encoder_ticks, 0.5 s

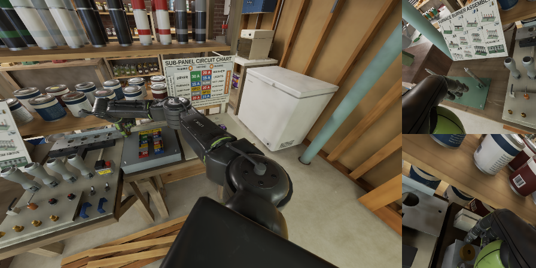R joints 87 34 -91 56 54 -81 83, 664 -365 906, 0 2 -100, 54 -84 -2, 16, tips 14 26 124, 18 68 126, 7 44 66, -10 41 58, -22 41 52. L joints 102 30 -68 85 68 -96 49, 574 138 1145, 0 0 -100, -100 0 0, 96, tips 15 12 123, 21 -106 124, 4 -106 125, -13 -107 122, -28 -104 102. Torso joints 376. Base. Head -61 40. Camera 65 -75 1355, 37 -67 -64, -88 -48 0
3041,2433,1016,2682,2660,1129,2998,16,14,26,124,18,68,126,7,44,66,-10,41,58,-22,41,52,3208,2390,1273,3010,2817,955,2607,96,15,12,123,21,-106,124,4,-106,125,-13,-107,122,-28,-104,102,376,0,0,2048,1353,2502

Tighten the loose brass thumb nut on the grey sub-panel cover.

3032,2501,1035,2758,2677,1230,2840,16,15,25,125,15,69,125,6,44,73,-10,40,64,-21,40,58,3208,2390,1273,3010,2817,955,2608,96,15,12,123,21,-106,124,4,-106,125,-13,-107,122,-28,-104,102,376,0,0,2048,1353,2502
